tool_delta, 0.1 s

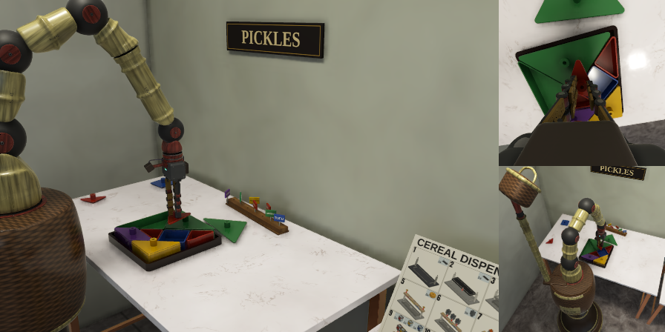R -253 638 1492, -1 100 2, 48 2 -88, 20. Base. Camera 757, 0 31 95, 100 1 0

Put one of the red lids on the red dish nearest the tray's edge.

R528543501499500513480 B500500500
